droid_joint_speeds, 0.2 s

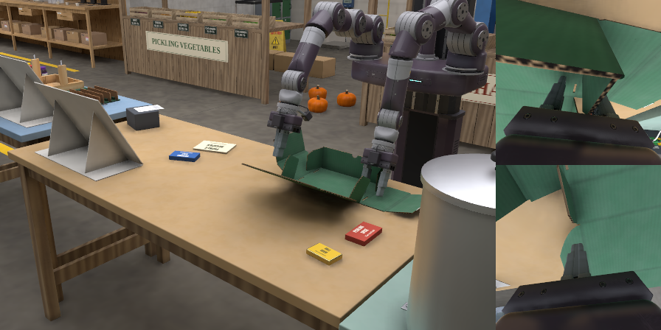R joints -8 77 -12 72 -2 22 9, 658 -105 120, 35 4 -94, -3 100 3, 0. L joints -10 54 38 80 24 -17 -13, 506 141 21, 41 5 -91, -4 100 4, 46. Torso joints 793. Base. Camera 1794 865 662, -67 -65 -36, -69 72 0

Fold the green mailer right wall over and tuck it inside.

[-0.01, 0.01, 0.00, -0.02, 0.05, 0.02, -0.04, 1.00, 0.00, 0.00, 0.00, 0.00, 0.00, 0.00, 0.00, 0.51, 0.000, 0.000, 0.000, 0.00]
